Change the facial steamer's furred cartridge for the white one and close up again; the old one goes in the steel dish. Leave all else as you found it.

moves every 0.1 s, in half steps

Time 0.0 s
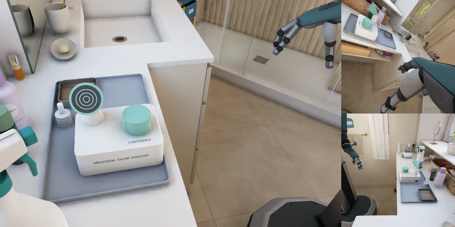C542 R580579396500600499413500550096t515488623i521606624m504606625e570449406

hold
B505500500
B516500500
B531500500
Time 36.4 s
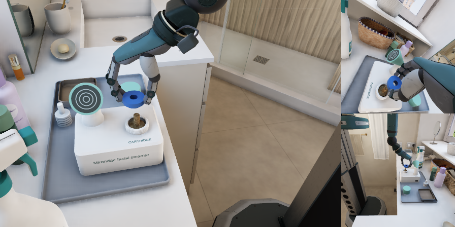C542 R485583363496599486403500524038t515520624i524573625m506572625e520445366

R460474573500518500500
R455508579500518500500
R458534577500516500500
R469562561500512500500
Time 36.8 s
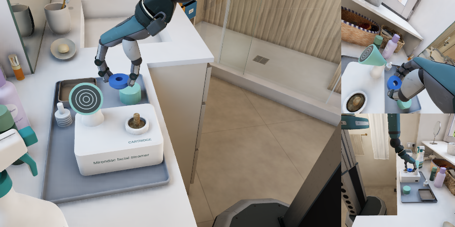C542 R475586379495599486407500536038t515520624i524573625m506572625e521446376

R477582545500508500500
R482590536501506502500
R486590531501506502500
R493582520
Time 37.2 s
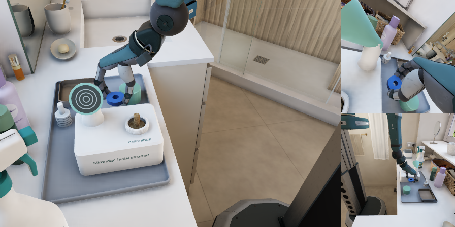C542 R471606386494599486409500541038t515520624i524573625m506572625e519466381

R498570511
R501550504
R501532502
R501516502
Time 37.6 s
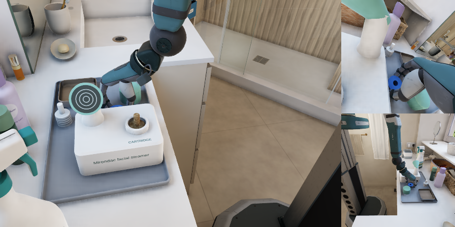C542 R471616387494599487409500541038t515520624i524572625m506572625e519478382

hold
hold
Rt501511498i499494499m500494498
Rt500504500i500498500m500498500
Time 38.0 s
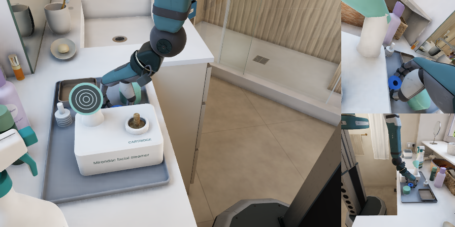C542 R471616387494599487409500541038t516520624i524573625m506572625e519478382

Rt500499500i500501500m500501500
Rt500497500i500503500m500503500
Rt500495500i500505500m500505500
Rt500490500i500510500m500511500
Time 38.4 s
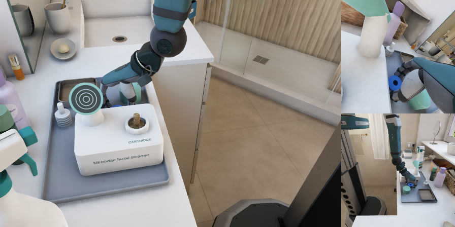C542 R471616387494599487409500541047t515515624i524577626m506577625e519478382

Rt500493500i500508500m500508500
Rt500497500i500504500
hold
hold
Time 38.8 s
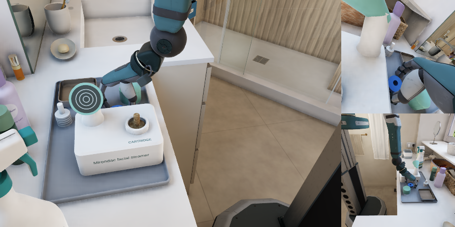C542 R471616387494599487409500541058t515510624i524583626m506584625e519478382

hold
hold
R500496500
R500482500
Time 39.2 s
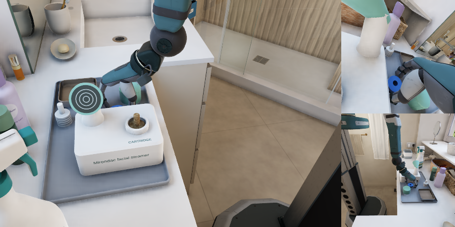C542 R471615387494599487409500541058t515510624i524583626m506584625e519478382

R500464497
R504440492
R508424484500498500500
R512420476500494500500
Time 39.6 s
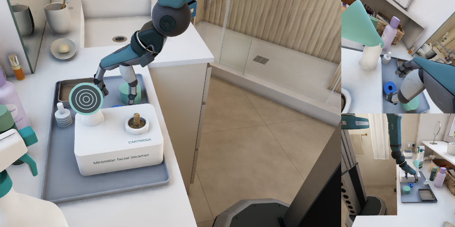C542 R472601385493599487408499540058t515510624i524583626m506584625e519465381

R514426472
R512442476499496498500
R508460484
R503480490500498500500
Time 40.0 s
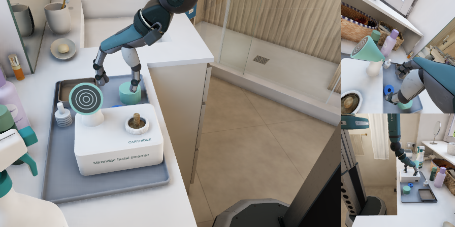C542 R475590380494599486407500537058t515510624i524583626m506584625e520452378

hold
hold
hold
hold
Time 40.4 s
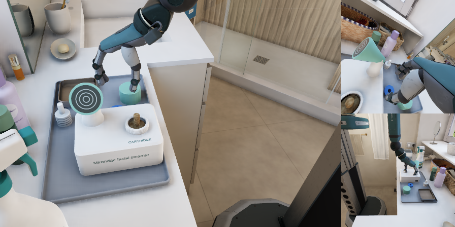C542 R475590380494599486407499537058t515510624i524583626m506584625e520451378

Rt500497500i499504500m500495498
Rt499491501i496511501m499481489
Rt499483500i494516500m499464469
Rt500482499i494517498m500468461
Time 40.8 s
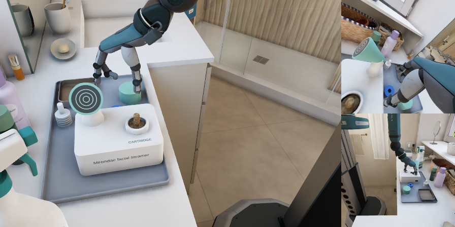C542 R475590380494599486407499537063t514497625i519598626m505553603e520451378

Rt501487498i495511497m501483464
Ri497505498
hold
Rm500500497
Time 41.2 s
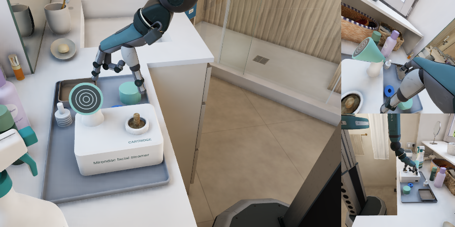C542 R475590380494599486407499537072t515488623i516606624m506544575e520451378

hold
hold
hold
hold
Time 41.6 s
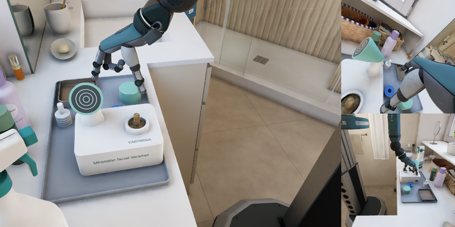C542 R475590380494599486407499537072t516488623i515606624m506544574e520451378

hold
hold
hold
hold
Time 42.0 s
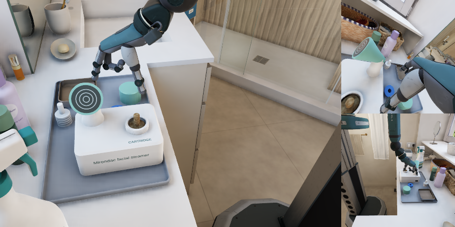C542 R475590380494599486407499537072t516488623i515606624m506544574e520451378

hold
hold
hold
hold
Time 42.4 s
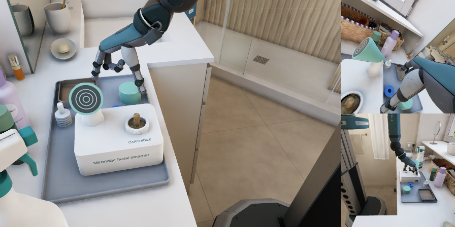C542 R475590380494599486407499537072t516488623i515606624m506544574e520451378

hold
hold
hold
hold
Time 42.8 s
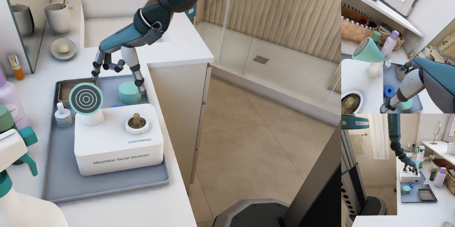C542 R475590380494599486407499537072t516488623i515606624m506544574e520451378

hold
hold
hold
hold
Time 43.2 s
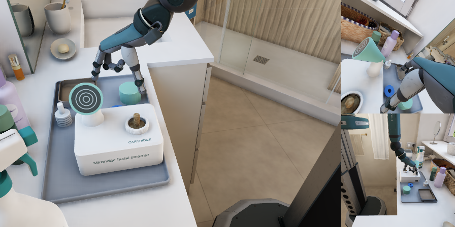C542 R475590380494599486407499537072t516488623i515606624m506544574e520451378

R507486490502494499500t500505501i500490502
R515468476504488499500t500512502i500482498
R523450460508480501500t500514501i500484496
R528436448511476502500t500512497i500486486
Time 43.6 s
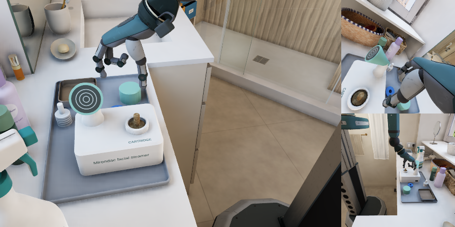C542 R478581374495599491403498526049t516501625i516586621m506544574e521445374

R531432441512472503500t499510492i500490485
R531440439512470503500t500511484i500497492
R529482443511472502500t501510487i500500499
R524528449510476503500t500507500i501493497m500500499
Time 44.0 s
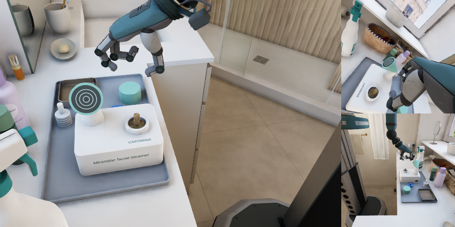C542 R485574362494600499400494505032t516515610i516580610m506544574e524434366

R513566468504486502500t499499501i500498497m500499500
R503584488t499501498i500499500m500499500
R500574497t500500493i500503500m500500501
R502550499t500501495
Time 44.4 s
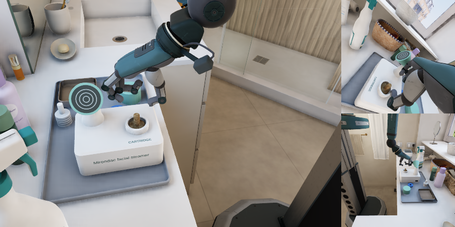C542 R486589359493600500400493501029t516516608i516577608m506543574e519449363

R502524499
hold
R500500500
hold
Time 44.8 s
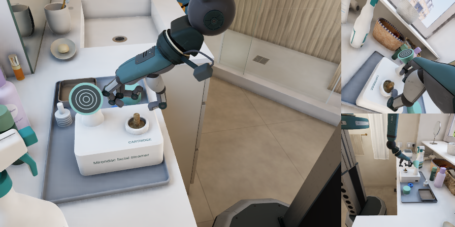C542 R486591359493600500400493501030t516516607i516578608m506544575e518452363

R500502500t501503499i501494500
R500512500t502511499i501488500
R500522500t501507500i500496500
R498530501t500506499i500496499m500500498
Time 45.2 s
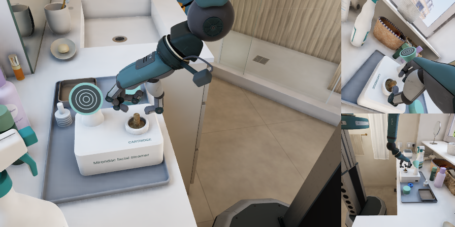C542 R486595359493600500400493501018t517524607i517570608m506544575e518455363

R498532501t500499500i501496500m500500499
R500528500t500499500
R500520500t500501500m500500501
Rt501504500i500499500
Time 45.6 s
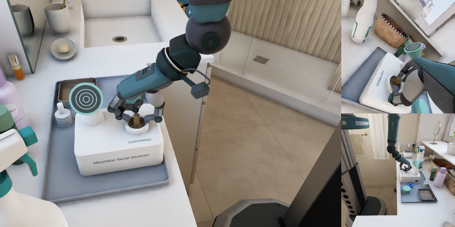C542 R486600359493600500400493501015t517525606i518566608m506543574e517461363

R500502500t500505499i500495498m500500499
Rt501511496i502489495m500500497
Rt500501500i500498500m501500500
Rt501501501i500498502m500500502
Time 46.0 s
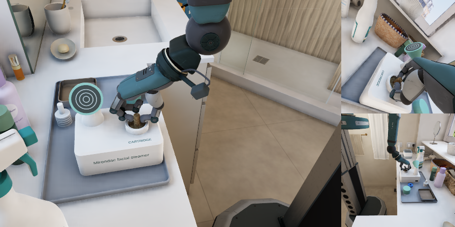C542 R486600359493600500400493501005t517531605i519560606m507543573e517461363

Rt500497501i499501502m500500502
Rt501507497i501492497m500500498
Rt500503501i500496501m500501500
Ri500499501m500500501
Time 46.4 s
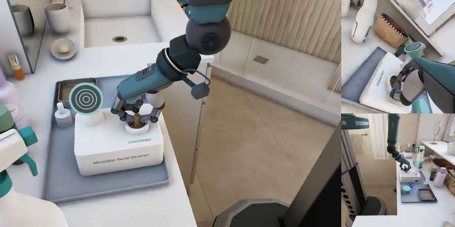C542 R486600359493600500400493501003t518533606i518557607m506544573e517461363

Rt500504499i500497498m499500500
Rt501510494i502490493m500500497
Rt502515491i503486491m500500497
Rt502514492i503487492m500500497
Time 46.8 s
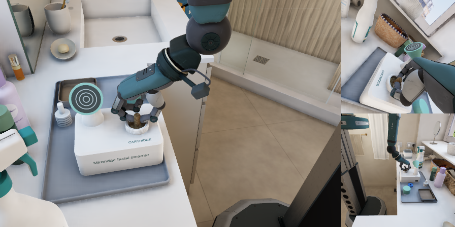C542 R486600359493600500400493501001t518534606i519557607m506544571e517461363

R500494500t502516492i503485492m500500497
R498488501m500500497
R498482501t502517490i503484490m500500497
R500478500
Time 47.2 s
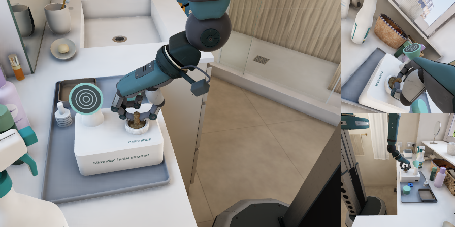C542 R486598359493600500400493501001t518534607i519557608m506544567e517460363

R500478500i503484489m500500497
R502480499
R500486500
R500488500m500501498
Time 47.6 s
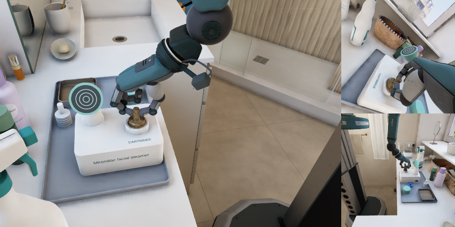C542 R486595359493600500400493501001t518534607i519557608m506544565e517457363

hold
hold
R502476499
R498456504t502516490i503485490
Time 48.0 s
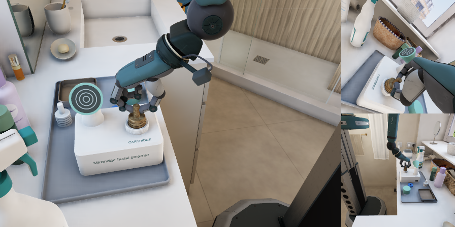C542 R486592359493600500400493501001t518534607i519557608m506545563e518454363

R482446519500504500500t502515491i503486491
R465448539500508500500
R445478560500512500500t502514492i503487491
R430504573500516500500
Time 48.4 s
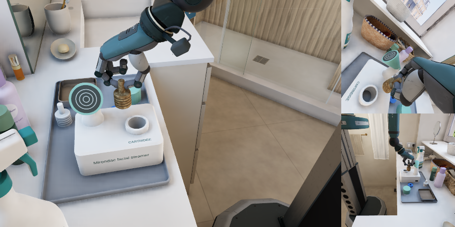C542 R476584369493600500401493508001t518534607i518557608m506545563e520446368

R428512580500516500500
R429508582500514500500i503487492
R429508582500514500500
R426508581500512500500
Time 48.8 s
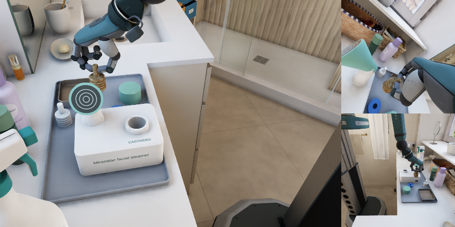C542 R460587386494600501402494519001t518534607i518557608m506545563e520452378

R426510581501512502500
R429510582501512502500
R432516576501510502500
R442524566501508502500
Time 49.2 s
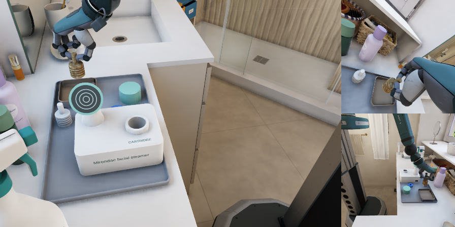C542 R444590403494600502404493527001t518534607i518557608m506545563e520462385

R467534540
R490538513
R500526503
hold
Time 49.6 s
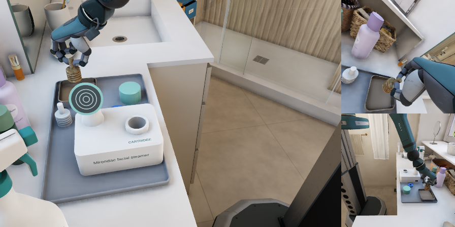C542 R441596406493600502404493528001t518534607i518557608m506545563e520472387

hold
hold
R500518503500502500500
R499538508
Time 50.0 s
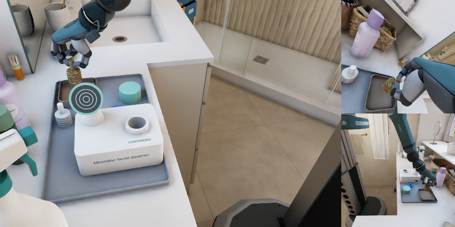C542 R441599407493600502405493529001t518534607i518557608m506545563e520474387

R499550508
R499550506
R501542502
R500528500
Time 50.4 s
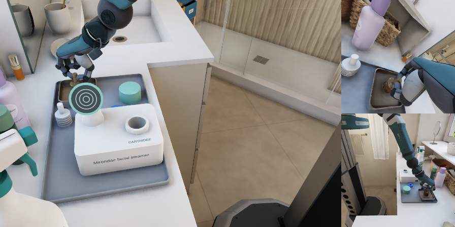C542 R441609408494600502405493529001t518534607i518557608m506545563e522486387

R500512500
hold
hold
R500502500t501510495i502490494
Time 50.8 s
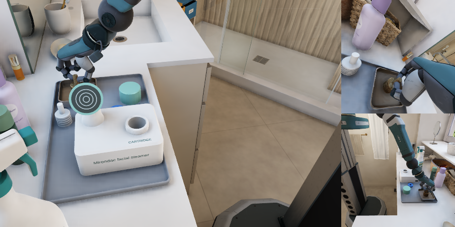C542 R441610408493600502405493529002t518534606i518557608m506545563e522487387

Rt501503498i501496498
Rt500499500i500501500
Rt500497500i500503500
Rt500494500i499505500
